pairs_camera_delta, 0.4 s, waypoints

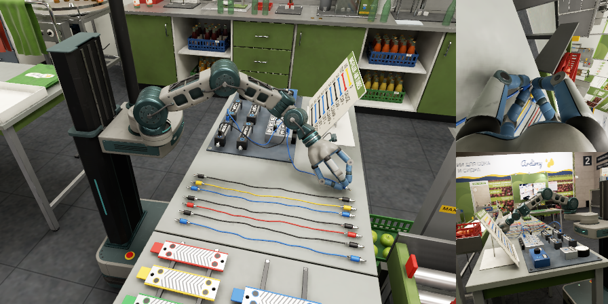R 380 98 1041, 58 81 -13, -22 0 -98, 12, tips 0 -19 157, 13 0 154, 0 11 154, -20 0 156. Base. Camera 1584, -1 -81 -59

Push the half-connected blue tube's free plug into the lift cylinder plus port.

position x=-9 y=-78 z=-20 rotation rx=+1.5 ry=-1.5 rz=+0.7 grip=-12 thumb thumb_x=+0 thumb_y=+5 thumb_z=-2 index index_x=-2 index_y=+0 index_z=-1 middle middle_x=+0 middle_y=-1 middle_z=-1 ring ring_x=+7 ring_y=+0 ring_z=-3 | base forward=+0 left=+0 turn_left=+0.0
